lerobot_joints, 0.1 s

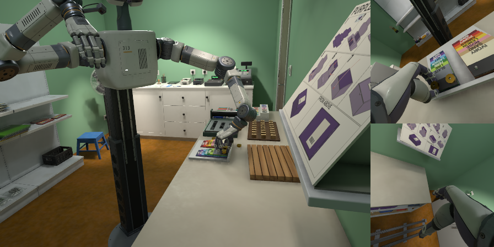R joints 73 72 -36 124 -102 99 -136, 456 -325 524, 0 0 -100, 100 0 0, 96, tips 15 -12 123, 21 106 124, 4 106 125, -13 107 122, -28 104 102. L joints 66 41 -107 66 -57 71 54, 459 266 55, 0 0 -100, 74 68 0, 17, tips 15 -30 124, 24 -63 126, 6 -62 125, -10 -40 61, -21 -40 55. Torso joints 915. Base. Camera 1233 -605 559, -74 60 -29, 64 77 -5
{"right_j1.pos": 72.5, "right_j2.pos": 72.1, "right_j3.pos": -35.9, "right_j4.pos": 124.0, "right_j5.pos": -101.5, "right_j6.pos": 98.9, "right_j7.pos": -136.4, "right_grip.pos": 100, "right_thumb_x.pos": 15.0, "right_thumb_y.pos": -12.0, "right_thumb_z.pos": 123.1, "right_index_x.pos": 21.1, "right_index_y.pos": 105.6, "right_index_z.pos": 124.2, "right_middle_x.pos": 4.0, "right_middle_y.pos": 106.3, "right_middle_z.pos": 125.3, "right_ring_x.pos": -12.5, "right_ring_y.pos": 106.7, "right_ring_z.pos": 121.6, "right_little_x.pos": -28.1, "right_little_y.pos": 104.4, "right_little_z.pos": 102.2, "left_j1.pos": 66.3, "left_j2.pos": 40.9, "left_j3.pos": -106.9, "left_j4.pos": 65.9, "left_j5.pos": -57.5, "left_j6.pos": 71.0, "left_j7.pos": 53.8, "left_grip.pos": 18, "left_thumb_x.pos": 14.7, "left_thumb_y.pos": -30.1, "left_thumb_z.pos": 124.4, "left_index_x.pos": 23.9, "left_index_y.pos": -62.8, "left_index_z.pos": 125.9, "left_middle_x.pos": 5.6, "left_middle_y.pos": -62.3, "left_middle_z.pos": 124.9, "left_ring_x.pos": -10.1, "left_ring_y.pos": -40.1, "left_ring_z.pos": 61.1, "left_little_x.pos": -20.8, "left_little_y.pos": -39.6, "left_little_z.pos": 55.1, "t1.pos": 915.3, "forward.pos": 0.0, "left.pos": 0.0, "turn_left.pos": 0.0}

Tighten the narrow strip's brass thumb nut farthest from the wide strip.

{"right_j1.pos": 72.5, "right_j2.pos": 72.2, "right_j3.pos": -35.8, "right_j4.pos": 124.0, "right_j5.pos": -101.5, "right_j6.pos": 98.8, "right_j7.pos": -136.4, "right_grip.pos": 100, "right_thumb_x.pos": 14.9, "right_thumb_y.pos": -12.0, "right_thumb_z.pos": 123.1, "right_index_x.pos": 21.1, "right_index_y.pos": 105.6, "right_index_z.pos": 124.3, "right_middle_x.pos": 3.9, "right_middle_y.pos": 106.3, "right_middle_z.pos": 125.3, "right_ring_x.pos": -12.6, "right_ring_y.pos": 106.7, "right_ring_z.pos": 121.6, "right_little_x.pos": -28.1, "right_little_y.pos": 104.3, "right_little_z.pos": 102.2, "left_j1.pos": 67.4, "left_j2.pos": 36.6, "left_j3.pos": -108.8, "left_j4.pos": 63.4, "left_j5.pos": -62.1, "left_j6.pos": 77.7, "left_j7.pos": 43.7, "left_grip.pos": 2, "left_thumb_x.pos": 17.0, "left_thumb_y.pos": -49.1, "left_thumb_z.pos": 118.4, "left_index_x.pos": 22.1, "left_index_y.pos": -52.0, "left_index_z.pos": 122.7, "left_middle_x.pos": 5.5, "left_middle_y.pos": -54.9, "left_middle_z.pos": 122.0, "left_ring_x.pos": -10.1, "left_ring_y.pos": -40.1, "left_ring_z.pos": 58.8, "left_little_x.pos": -20.8, "left_little_y.pos": -39.3, "left_little_z.pos": 53.8, "t1.pos": 915.3, "forward.pos": 0.1, "left.pos": -0.1, "turn_left.pos": 0.0}
